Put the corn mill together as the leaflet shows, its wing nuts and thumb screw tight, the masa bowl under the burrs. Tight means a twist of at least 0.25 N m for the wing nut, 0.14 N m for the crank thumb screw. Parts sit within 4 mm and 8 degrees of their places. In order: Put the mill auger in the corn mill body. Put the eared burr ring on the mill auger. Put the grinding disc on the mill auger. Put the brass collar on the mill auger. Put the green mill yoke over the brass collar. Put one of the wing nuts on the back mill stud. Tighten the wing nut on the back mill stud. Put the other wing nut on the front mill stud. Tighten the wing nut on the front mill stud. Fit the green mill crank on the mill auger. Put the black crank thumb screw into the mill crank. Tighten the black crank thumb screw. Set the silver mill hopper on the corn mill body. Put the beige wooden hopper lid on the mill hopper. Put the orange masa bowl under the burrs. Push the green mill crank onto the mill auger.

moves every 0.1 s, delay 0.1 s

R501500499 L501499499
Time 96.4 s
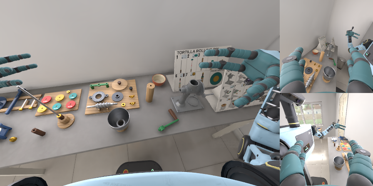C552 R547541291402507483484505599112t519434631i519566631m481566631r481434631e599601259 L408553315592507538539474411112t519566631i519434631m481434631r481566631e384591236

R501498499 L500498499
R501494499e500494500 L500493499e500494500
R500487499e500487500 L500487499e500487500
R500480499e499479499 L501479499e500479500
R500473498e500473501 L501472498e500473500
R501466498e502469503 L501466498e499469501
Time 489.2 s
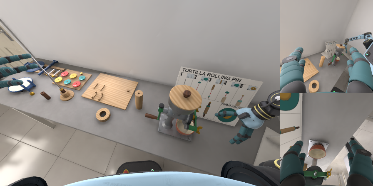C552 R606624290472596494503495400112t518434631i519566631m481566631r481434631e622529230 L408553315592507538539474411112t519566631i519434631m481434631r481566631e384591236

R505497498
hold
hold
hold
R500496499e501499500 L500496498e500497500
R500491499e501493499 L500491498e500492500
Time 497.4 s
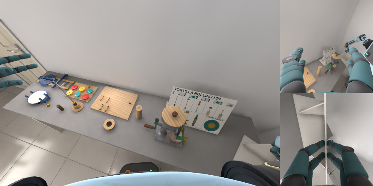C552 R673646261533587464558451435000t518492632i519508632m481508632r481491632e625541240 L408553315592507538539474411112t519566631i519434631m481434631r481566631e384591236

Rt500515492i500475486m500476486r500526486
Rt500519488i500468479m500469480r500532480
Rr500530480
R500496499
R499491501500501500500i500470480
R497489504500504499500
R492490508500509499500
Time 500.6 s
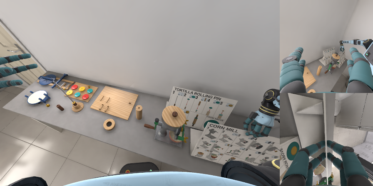C552 R649645287485587453474451417000t518493630i519505631m481506631r481494631e622566252 L408553315592507538539474411112t519566631i519434631m481434631r481566631e384591236

R499501498
R499503498
R499505498
R500499499
hold
R500496499
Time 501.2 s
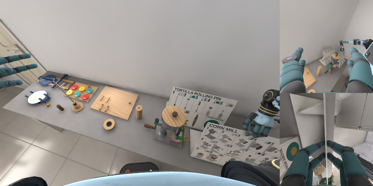C552 R649645287485587453474450417000t518493630i519505631m481506631r481493631e622566253 L408553315592507538539474411112t519566631i519434631m481434631r481566631e384591236

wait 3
R499499499t500516492i500473483m500472482r500527484
Rt500508496i500487493m500486493r500513494
Rt500499500i500501500m500501500r500499500
Rt500498500i500503500m500503500r500497500
Rt500496500i500504500m500504500r500496500
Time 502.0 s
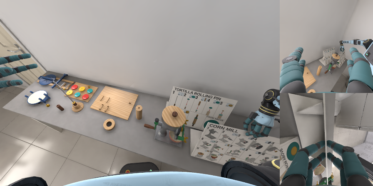C552 R649645287486587453474451417000t518491630i519507631m481508631r481492631e622566252 L408553315592507538539474411112t519566631i519434631m481434631r481566631e384591236

Rt500487500i500515500m500514500r500486500
Rt500483500i500515500m500514500r500484499
Rt500484500r500485499
Rt500493500r500490499
Rt500502501r500497500
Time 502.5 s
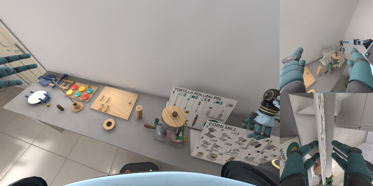C552 R649645287486587453474451417033t518473631i519522631m481522631r481475631e622566252 L408553315592507538539474411112t519566631i519434631m481434631r481566631e384591236

Rr500502500
Rt500504500r500504500
hold
R501489504
R503475512
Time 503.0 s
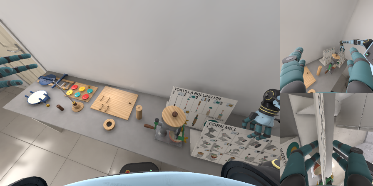C552 R649645287486587453474451417031t518476631i519523631m481523631r481476631e622566252 L408553315592507538539474411112t519566631i519434631m481434631r481566631e384591236

R505461516
R504454514
R499454497
R493457474
R488464459
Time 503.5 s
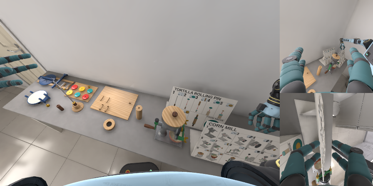C552 R650630291486587453474451417030t518477631i519523631m481523631r481476631e623562253 L408553315592507538539474412112t519566631i519434631m481434631r481566631e384591236

R486470455
R488479466
R492488480499501502500
hold
hold
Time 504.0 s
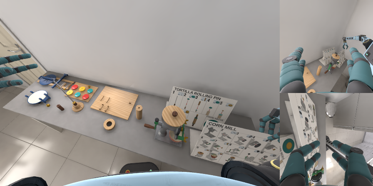C552 R646621279486587453474451417030t518477631i519523631m481523631r481476631e626543241 L408553315592507538539474411112t519566631i519434631m481434631r481566631e384591237

hold
hold
hold
hold
R499499498
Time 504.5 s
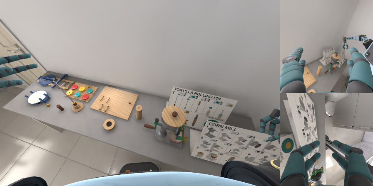C552 R646621278485587452474450417030t518477631i519523631m481523631r481476631e625543241 L408553315592507538539474411112t519566631i519434631m481434631r481566631e384591236

hold
hold
hold
hold
R496496501502493502500t500494500i500506500m500506500r500495500
R491493503504485504500
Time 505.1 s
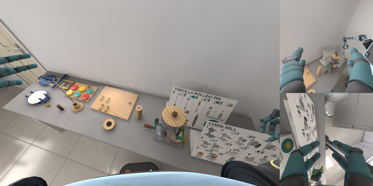C552 R646621278485587452474450417030t518477631i519523631m481523631r481476631e625542240 L408553315592507538539474411112t519566631i519434631m481434631r481566631e384591236

R487490506506476507500
R485489507508470510500
R484489508508465511500
R484489507508462512500
R484489507507460512500
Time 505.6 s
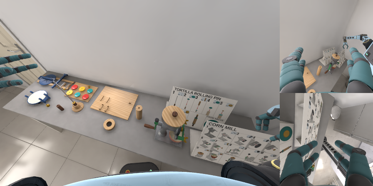C552 R642618281491589456505456410042t518471631i519529631m481529631r481471631e625539238 L408553315592507538539474411112t519566631i519434631m481434631r481566631e384591236

R485489507507459512500
R485489507506459511500
R485489507505459510500e499495492
R484489507504459509500
R484489507503459509500
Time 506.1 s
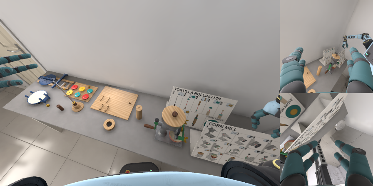C552 R636614284501592462558468425042t518471631i519529631m481529631r481471631e624534235 L408553315592507538539474411112t519566631i519434631m481434631r481566631e384591236

R485489507503462508500
R485490507502466507500
R487491506501473505500
R489492505500479504500
R493495503500487502500
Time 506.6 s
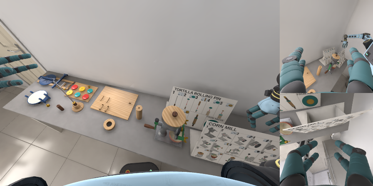C552 R630610288510594468590478462042t518471631i519529631m481529631r481471631e624533233 L408553315592507538539474411112t519566631i519434631m481434631r481566631e384591236

hold
R499499499
hold
hold
hold
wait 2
